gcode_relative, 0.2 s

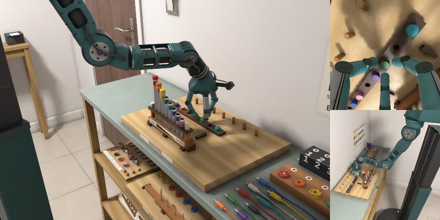R 476 -231 59, 0 0 -100, -97 22 0, 31, tips 0 -24 152, 21 12 152, -20 12 153. Base. Camera -360 -800 573, 67 60 -44, 65 -76 -5

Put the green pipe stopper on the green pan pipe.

G91 G1 X-0.1 Y-0.9 Z-5.7 A0.0 B0.0 C0.0 S22.3
M100 (thumb) 0.0 3.8 0.0
M100 (index) -3.3 -1.9 0.0
M100 (middle) 4.3 -2.5 0.0
